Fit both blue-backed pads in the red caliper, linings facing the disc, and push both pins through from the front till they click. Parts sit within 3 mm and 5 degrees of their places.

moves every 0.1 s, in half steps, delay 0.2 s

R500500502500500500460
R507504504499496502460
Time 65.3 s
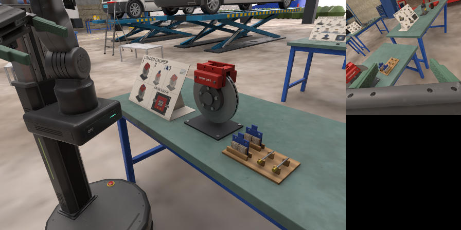C527 R442517361593533486476528407110e405437440

R519510510497492505460
R540524521495484512500
R562540534490472519460
R583554543486462524460
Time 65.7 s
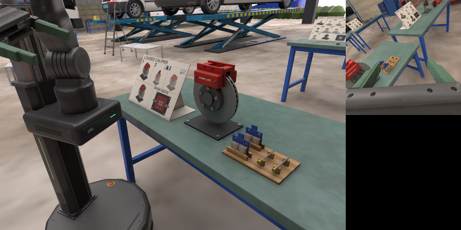C527 R446520363592537491481525405079e405437440

R595564550482454527460
R600568553480450528477
R600568553478448528500
R600568553476448527500
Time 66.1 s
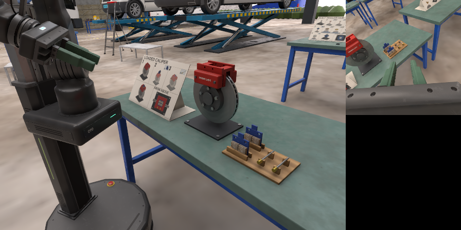C527 R466533373583554514509512401027e410438435

R600566551475446523500
R597566550472444521500
R597566548472444519500
R597566548471442516500
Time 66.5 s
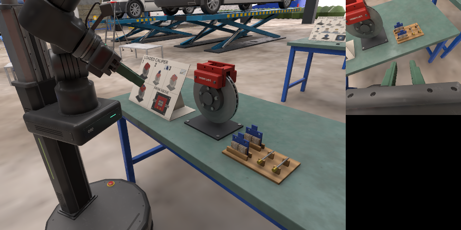C527 R487548384561572532547499412027e423441427

R597566548470440514500
R596564546470440512500
R598564543469440510500
R598564543469438508500
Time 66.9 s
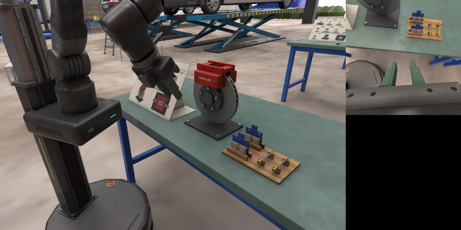C527 R508563394536586537581490442027e443447423

R598564543468436506500
R597562542470436503500
R599562539469434502500
R599562539469434500500
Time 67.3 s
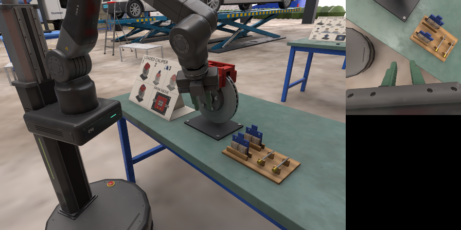C527 R533579404513595527599487496027e465457426

R600562539471432499500
R594558536473436499500
R584552530477444498500
R564536523483456496500
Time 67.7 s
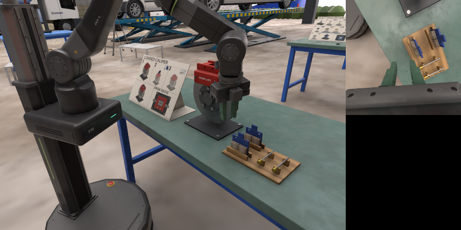C527 R552591411504599512591491541027e485472434

R540522513489472497500
R520510505493486498500
R504504501498494499500
hold
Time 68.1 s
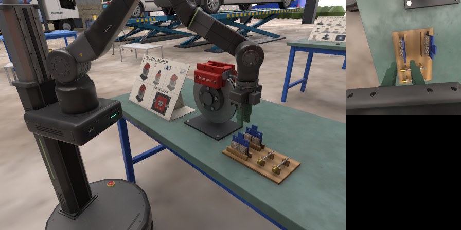C527 R562597415504600503578495562027e492480439

hold
hold
hold
hold
R498496499
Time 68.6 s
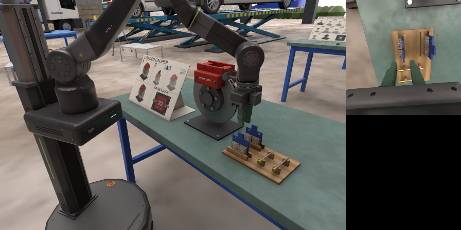C527 R562597415504600503578495563027e492480439

R496496499
hold
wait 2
R499508502
R497520505
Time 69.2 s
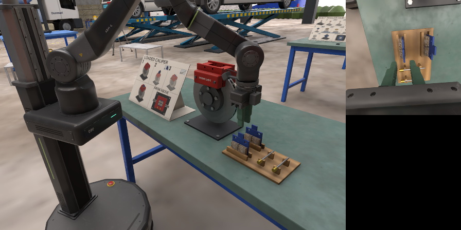C527 R562597415504600503578495563027e492479439

R496538509
R495548512
R496550509
R497542505
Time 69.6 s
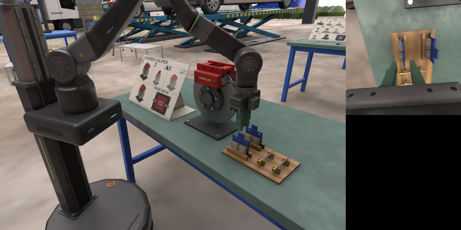C527 R562604416504600503578495562027e495483439

R498528500501502498500
R498514500
R498504500500500500500
hold
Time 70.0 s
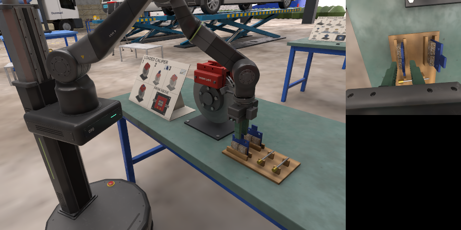C527 R561611417505600504578494562027e497487439

hold
R498498499500500500473
hold
hold
hold
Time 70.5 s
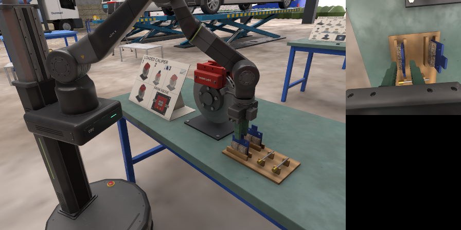C527 R561611417504600504578495562027e497487439

hold
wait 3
R498486500
R498472500
R497450503500494498500
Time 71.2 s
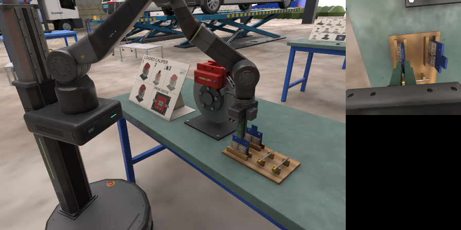C527 R561611417504600504578494562005e497487439

R496430507501486496500
R496416517504470491500
R492414527505454486500
R490416533504440483500
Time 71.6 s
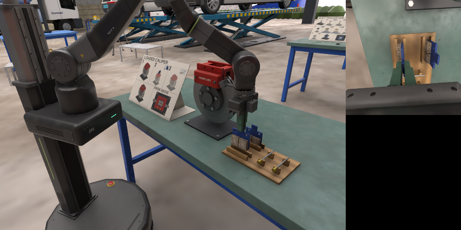C527 R561600418506600504573492568005e491478441

R489420538501430481500
R489422540501426479500
R488422542498424478500
R486422543494424477500
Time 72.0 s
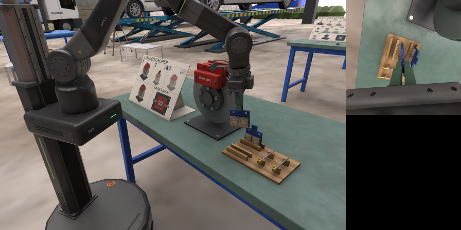C527 R559580427517598513526483595005e480466443

R488420542492426477500
R487422540489426480500
R486422541487426481500
R484422541483424484500
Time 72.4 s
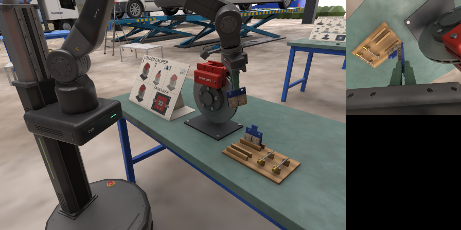C527 R557566435523596519476487596005e469456447

R484420541482424486500
R483422539481426488500
R483422539479426491500
R483426539478426493500
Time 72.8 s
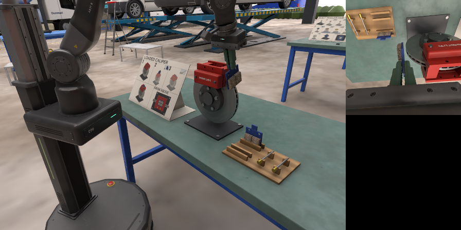C527 R554550444523595520427503568005e459450451

R480436544478426495500
R478454551479424499500
R473472558478424503500
R472490567479426505500
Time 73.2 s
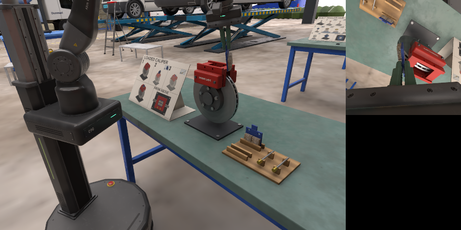C527 R550535455515598514401514510005e453447455

R469502572481428507500
R471508565484434508500
R475506556486442510500
R481504540492458508500
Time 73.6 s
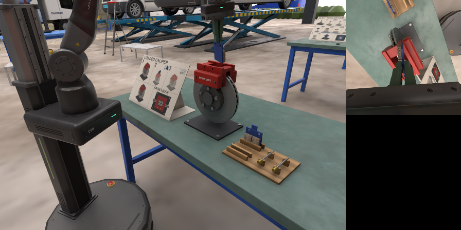C527 R545534468506600505408507462005e453448462

R487502524495476505500
R492498508498490500500
hold
R498496499500500500500
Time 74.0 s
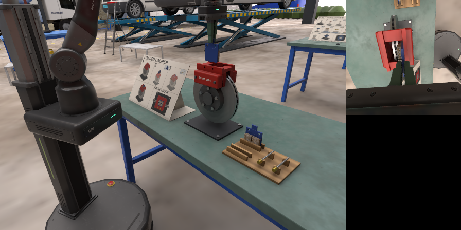C527 R542536476500600500421500438005e454449466

hold
hold
R500500498
R500506498
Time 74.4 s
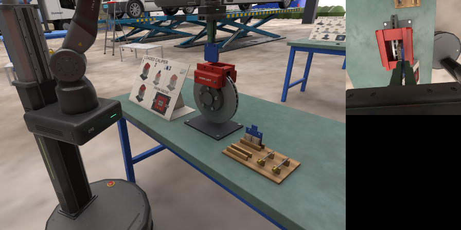C527 R542536476500600499421499438005e454449466

R501516498502500500500
R501524498
R500534498
R498542499
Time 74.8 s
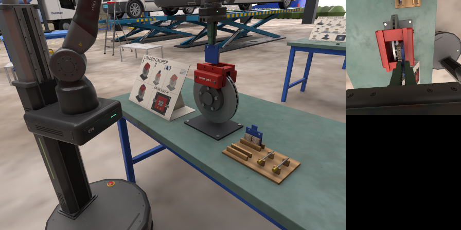C527 R543540475500600500421500438005e456450466

R496548499
R495550497
R498550499
R498542499
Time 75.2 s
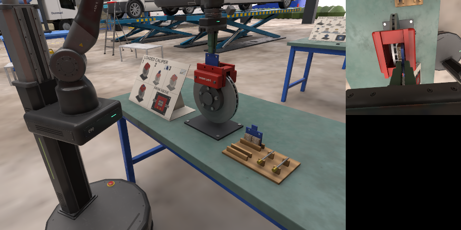C527 R543550475500600500421500438005e459452467

R496526499
R496514499
hold
hold
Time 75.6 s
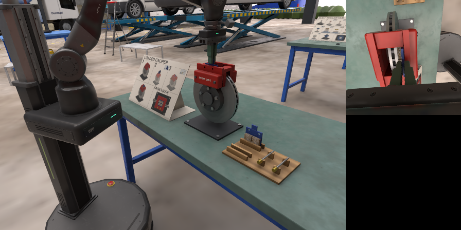C527 R543557475500600500421500438005e462453468

R498500499500500500512
hold
hold
hold
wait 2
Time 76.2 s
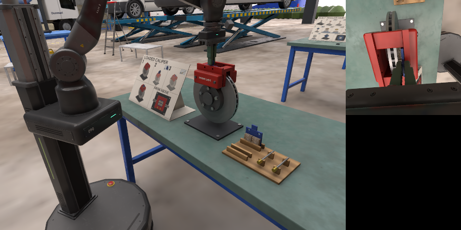C527 R543558475500600500421500438017e462453468

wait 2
R498488499
R500476498
R503466489502508500500
R512466474506518499526
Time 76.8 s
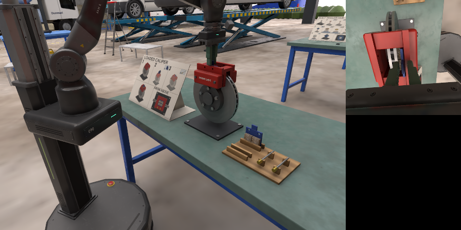C527 R543556475500600500421500438017e461453468

R527478450510532499500
R540498428514546499500
R550520413518558498500
R553536408520564497500
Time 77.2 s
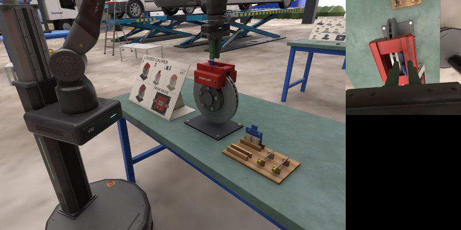C527 R547551468501600505412503453017e464453462

R552554413520568497500
R546570420520568497500
R540584430520568497500
R536594437520568497500
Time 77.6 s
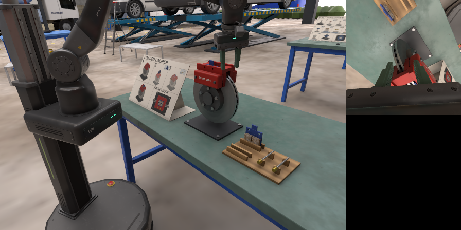C527 R560563447509598519401508507043e474460451

R535602442520568497500
R535602444519566495500
R532592447517560496500
R526578454516552496500
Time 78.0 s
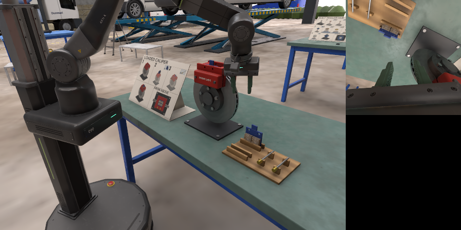C527 R567582435521594525414505550043e485471442

R517556469510538498500
R510534481506522499500
R502514493504510499500
hold
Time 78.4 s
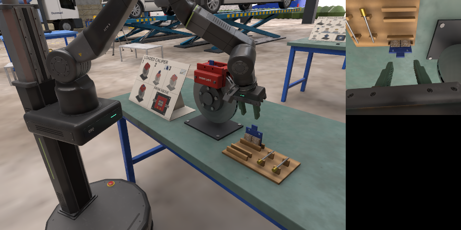C527 R573597427531591526436500577043e491479437

hold
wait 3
R500498500
hold
hold
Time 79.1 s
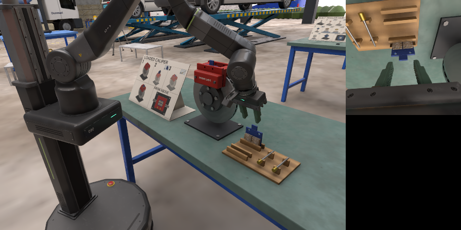C527 R573598426532591526438500578043e492480437

R498498500
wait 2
R503504505
R511514510
R518528516
R521538517
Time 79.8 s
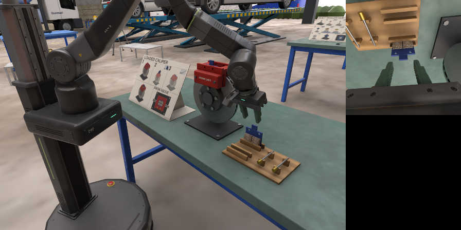C527 R574600427532591526438500578043e493481437

R516538515
R506536507
R500526502
R500514500
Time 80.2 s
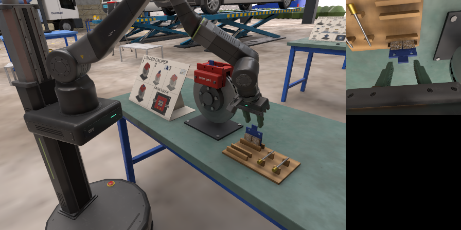C527 R578607430532591526438500578043e498488438

hold
hold
R498498499500500498460
R498498499500500498460
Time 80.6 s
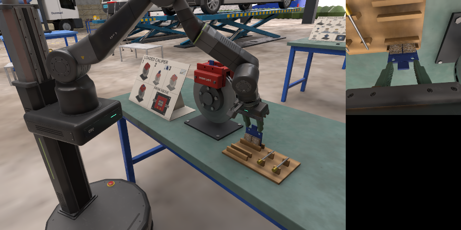C527 R578610430532591526438500578043e499489438

R498498500500500500460
R498498500
R498498500500500500473
hold
